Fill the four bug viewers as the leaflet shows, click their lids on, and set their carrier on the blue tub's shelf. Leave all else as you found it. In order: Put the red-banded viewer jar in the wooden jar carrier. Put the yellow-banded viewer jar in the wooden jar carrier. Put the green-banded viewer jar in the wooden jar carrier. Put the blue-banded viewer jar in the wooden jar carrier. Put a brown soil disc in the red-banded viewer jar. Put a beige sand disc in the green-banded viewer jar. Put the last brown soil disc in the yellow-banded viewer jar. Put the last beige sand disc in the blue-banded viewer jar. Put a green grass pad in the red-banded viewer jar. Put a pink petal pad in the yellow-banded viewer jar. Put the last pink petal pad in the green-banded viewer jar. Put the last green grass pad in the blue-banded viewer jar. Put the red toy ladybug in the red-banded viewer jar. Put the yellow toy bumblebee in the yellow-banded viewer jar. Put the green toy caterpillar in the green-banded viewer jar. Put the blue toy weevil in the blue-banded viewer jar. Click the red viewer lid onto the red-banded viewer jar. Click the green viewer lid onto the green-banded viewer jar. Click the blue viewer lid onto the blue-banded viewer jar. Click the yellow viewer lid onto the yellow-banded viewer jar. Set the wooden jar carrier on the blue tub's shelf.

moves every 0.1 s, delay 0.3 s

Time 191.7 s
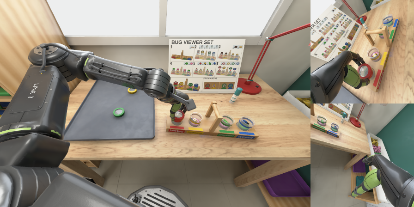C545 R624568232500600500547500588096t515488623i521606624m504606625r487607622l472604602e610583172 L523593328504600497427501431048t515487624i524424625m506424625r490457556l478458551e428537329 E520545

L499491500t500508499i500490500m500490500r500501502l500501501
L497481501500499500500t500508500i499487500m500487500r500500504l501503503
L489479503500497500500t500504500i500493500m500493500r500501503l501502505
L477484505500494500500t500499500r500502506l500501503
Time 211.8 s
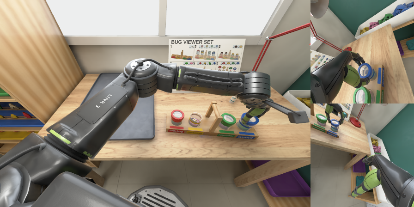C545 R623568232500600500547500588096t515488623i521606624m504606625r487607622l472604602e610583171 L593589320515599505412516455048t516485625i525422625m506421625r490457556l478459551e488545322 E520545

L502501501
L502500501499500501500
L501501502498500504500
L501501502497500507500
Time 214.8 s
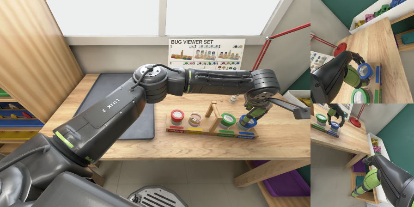C545 R623568232500600500547500588096t515488623i521606624m504606625r487607622l472604602e610583171 L594594320501600497411499455053t515487624i524419626m506419625r490457556l478459551e495546317 E520545

L481472530500494500500t500500501i500501500m500501500r500501506
L472475543500491500500t500498500i500503500m500503500l500500502
L464480550500489500500r500501505l500500502e474488514
L458486551500488500500r500500502e468490515
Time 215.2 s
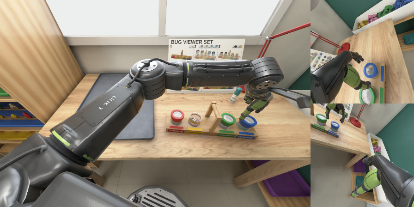C545 R623568232500600500547500588096t515488623i521606624m504606625r487607622l472604602e610583172 L591585325500600498412499452073t515497624i524409625m506409625r490459560l479461555e493543318 E520545

L453490548500488501500r500500502l500500502e466495515
L448496542500488501500e460497515
L444499537501487501500l501500502e457498514
L441504532501487501500e452499511
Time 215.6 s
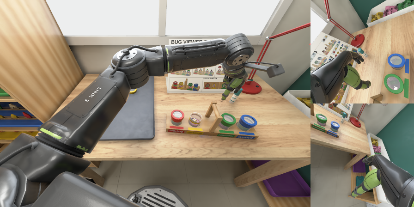C545 R623568232500600500547500588096t515488623i521606624m504606625r487607622l472604602e610583171 L578578343501600498420499440068t515495624i524412625m506411625r490460565l478461557e481538324 E520545

L440507527500488501500
L438509524500488501500
L437511521500488501500
L437513520500489501500e449505498
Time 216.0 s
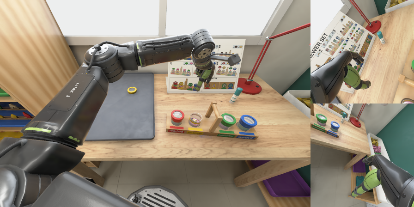C545 R623568232500600500547500588096t515488623i521606624m504606625r487607622l472604602e610583171 L551578361500600499435499424068t515495624i524412625m506411625r490460566l479461559e462538330 E520545

L437514519500489501500e452505495
L436514519500488501500e453507492
L437515519500488500500e454509489
L437516519500489500500e457511487
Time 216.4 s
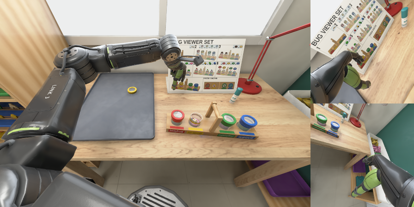C545 R623568232500600500547500588096t515488623i521606624m504606625r487607622l472604602e610583171 L523584371499600499449499414068t515495624i524412625m506411625r490460566l479461559e439540331 E520545

L436516519500489501500e460510485
L437516519500489501500e463507483
L438516519500489500500
L444514517500489500500
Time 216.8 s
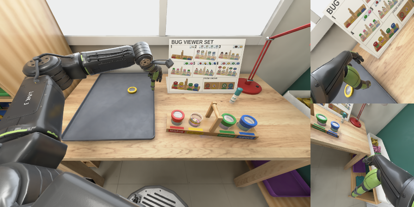C545 R624568232500600500547500588096t515488623i521606624m504606625r487607622l472604602e610583171 L496591379499600500466499406068t515495624i524412625m506411625r490460566l479461559e419544326 E520545

L452512515500491500500
L466509511500494500500
L478506507500496501500
L490502504
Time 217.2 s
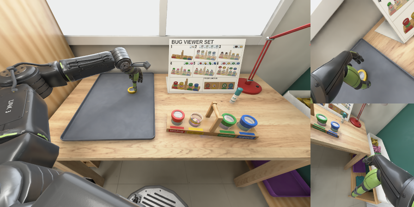C545 R624567232500600500547500588096t515488623i521606624m504606625r487607622l472604602e610583171 L473596385499600500480499402068t515495624i524412625m506411625r490460566l479461559e404548319 E520545

hold
hold
hold
hold
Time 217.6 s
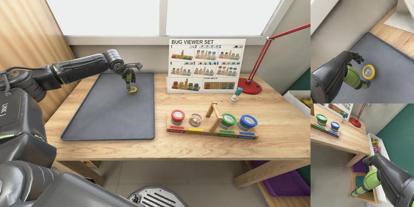C545 R624567232500600500547500588096t515488623i521606624m504606625r487607622l472604602e610583171 L462599389499600499486499401068t515495624i524412625m506411625r490460566l479461559e400550316 E520545

hold
L501500500
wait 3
L500508500500500499500
L500516500500500498500
L499519501
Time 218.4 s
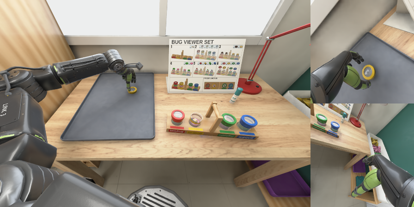C545 R624567232500600500547500588096t515488623i521606624m504606625r487607622l472604602e610583171 L463599389498600500486499401068t515495624i524412625m506411625r490460566l479461559e400550316 E520545

L499517501
L500511500
hold
hold
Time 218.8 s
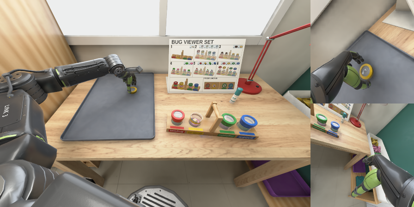C545 R624567232500600500547500588096t515488623i521606624m504606625r487607622l472604602e610583171 L463605389500600500486500401068t515495624i524412625m506411625r490460566l479461559e400552316 E520545

hold
Lt500494500i500505500m500505500
hold
Lt500494500i500505500m500505500
Lt500495500i500505500m500505500
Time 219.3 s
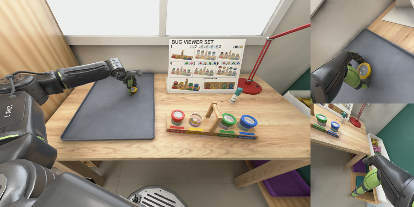C545 R624567232500600500547500588096t515488623i521606624m504606625r487607622l472604602e610583171 L463608389500600500486500401068t515495624i524412625m506411625r490460566l479461559e400553316 E520545

Lt500496500i500505500m500505500
Lt500496500i500505500m500505500
Lt500499500i500501500m500501500
L500498500t501484498i499506499m500506498r500500498l500500499
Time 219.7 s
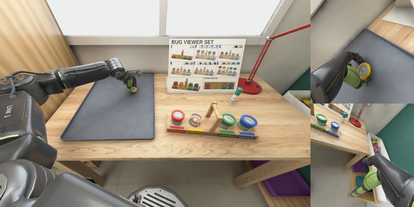C545 R624567232500600500547500588096t515488623i521606624m504606625r487607622l472604602e610583171 L463608389500600500486500401055t515488624i524418625m506417625r490460566l479461559e400553316 E520545

L501490499t502469494i499513498m500513496r500500497l500500497e501493500
L505480497t503460488i498519496m500519494
L516472488500502500500t503462489r500500497l501500497
L527470479500505500500t503461488i498522496m500521494r500500497
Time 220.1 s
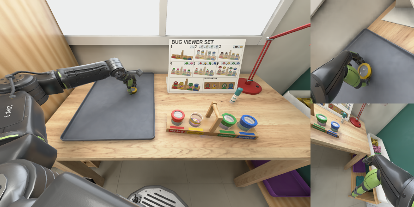C545 R624567232500600500547500588096t515488623i521606624m504606625r487607622l472604602e610583171 L463607389500600500486500401051t515487624i524420625m506420625r490460566l479461559e400553316 E520545

L538475470500507500500r500500497l501499498
L546482464500507500500r500500497l500500498
L550486462500508500500e519490512
L549487462499508500500t504460487r500500497l500500498e523487513
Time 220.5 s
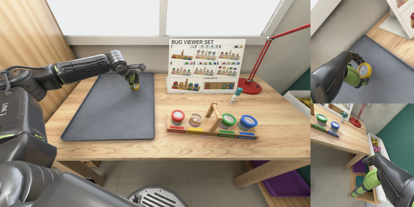C545 R624568232500600500547500588096t515488623i521606624m504606625r487607622l472604602e610583171 L469597384500600500483500402048t515484624i524421625m506420625r490460562l479461556e401549316 E520545

L549489461499508500500e527488514
L549490461500508500500
L550489461500508500500r499499499l500499499
L550490461499509500500
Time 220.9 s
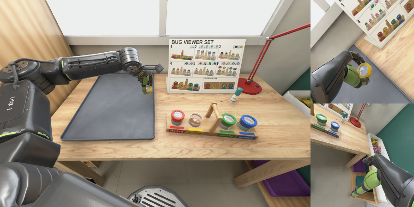C545 R624568232500600500547500588096t515488623i521606624m504606625r487607622l472604602e610583171 L490590367500600500471500404048t515485624i525422625m506421625r491460559l479461553e409545321 E520545

L549490461499509500500e543488511
L549490461500508500500t505460487r500499499l500499499e545487509
L548492462500508500500e548489506
L547495463499508500500e549491503
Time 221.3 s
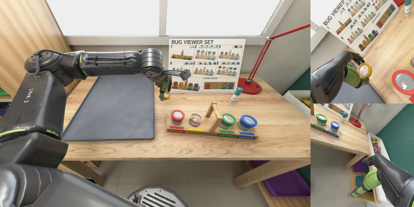C545 R623568232500600500547500588096t515488623i521606624m504606625r487607622l472604602e610583171 L512586350500600500460500409048t515484624i525421625m506421625r490459557l479460552e424541328 E520545

L540502468499507500500r500498499l500499500e542496501
L531509475500505499500
L517514485500503499500
L507514494
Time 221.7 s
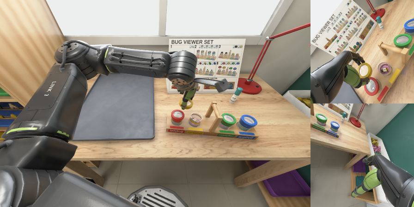C545 R623568232500600500547500588096t515488623i521606624m504606625r487607622l472604602e610583171 L533582333499600500449500414048t516484624i525421625m506421625r490458556l478459551e445536331 E520545

L501508499
hold
hold
hold
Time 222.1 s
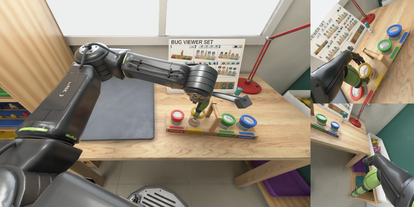C545 R623568232500600500547500588096t515488623i521606624m504606625r487607622l472604602e610583171 L542588326500600500444500417048t516484624i525421625m506421625r490457556l478458551e455538331 E520545

hold
hold
L498499501
hold
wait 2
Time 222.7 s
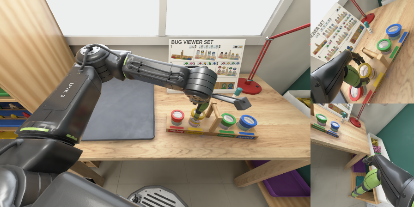C545 R623568232500600500547500588096t515488623i521606624m504606625r487607622l472604602e610583171 L542588325500600500444500417048t516484624i525421625m506421625r490457556l478458551e455538331 E520545

L500501502494500501500
L501502504488500503500
L501504505487500505500
L501505504490500506500
L501504502494500504500
